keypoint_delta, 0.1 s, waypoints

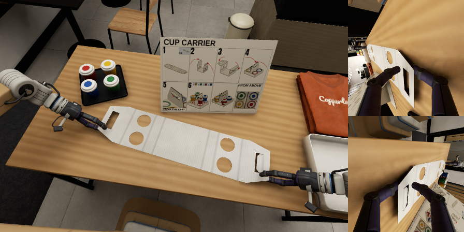R 346 649 125, -73 64 22, -62 -77 18, 24, tips 0 -21 146, 0 20 147. L -267 650 309, 73 64 -23, -61 77 19, 24, tips 0 20 146, 0 -20 147. Base. Camera 678, 3 87 49, 100 -3 0

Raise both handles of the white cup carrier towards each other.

R500501500491490502506506498t500505500i500495500 L498502500509489497496504500t500495500i500505500 B501499500
